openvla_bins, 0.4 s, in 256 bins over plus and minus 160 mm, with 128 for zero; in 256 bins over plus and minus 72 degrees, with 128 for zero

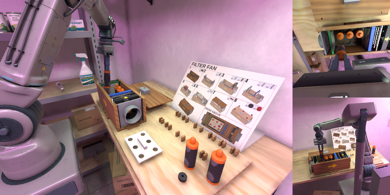R -221 -165 758, -8 93 36, 49 35 -80, 15. Base. Camera 416, -4 -90 -42

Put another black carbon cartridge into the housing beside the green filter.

130 177 150 128 128 128 0 128 128 128
